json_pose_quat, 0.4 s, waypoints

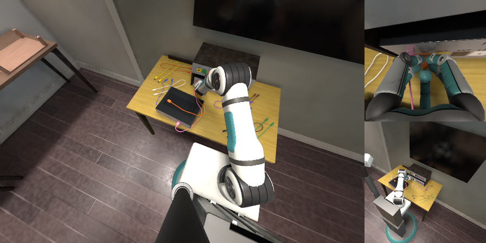R 719 330 817, 70 15 -69, -57 -47 -68, 18, tips 0 -17 146, 15 -5 147, 9 10 144, 12 -17 93, -16 -5 146. Base. Camera -2 211 1637, 39 16 -91, 37 -93 0
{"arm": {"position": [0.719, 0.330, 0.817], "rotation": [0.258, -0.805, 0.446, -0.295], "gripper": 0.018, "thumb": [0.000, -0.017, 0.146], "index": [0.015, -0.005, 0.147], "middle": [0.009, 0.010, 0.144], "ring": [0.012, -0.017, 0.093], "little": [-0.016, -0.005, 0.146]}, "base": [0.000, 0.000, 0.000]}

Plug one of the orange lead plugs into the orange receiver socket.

{"arm": {"position": [0.727, 0.330, 0.817], "rotation": [0.244, -0.809, 0.440, -0.304], "gripper": 0.004, "middle": [-0.001, 0.000, 0.135], "ring": [0.012, -0.017, 0.094], "little": [-0.002, 0.001, 0.137]}}
